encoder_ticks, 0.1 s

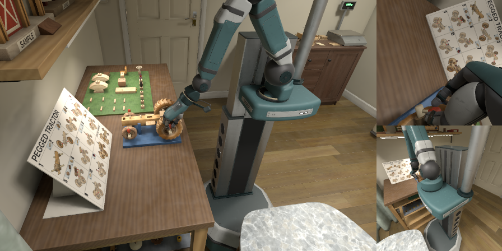R joints 90 25 138 -23 -30, 56 -442 960, -30 -12 -95, 39 -92 -1, 4, tips 15 33 124, 16 58 126, 7 44 66. Torso joints 716. Base. Camera 855 -536 1560, -79 17 -59, 18 98 4
3073,2335,3615,1782,1711,4,15,33,124,16,58,126,7,44,66,716,0,0,2048

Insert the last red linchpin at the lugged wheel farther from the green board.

3074,2335,3614,1782,1710,12,15,27,124,15,67,125,7,43,69,716,0,0,2048
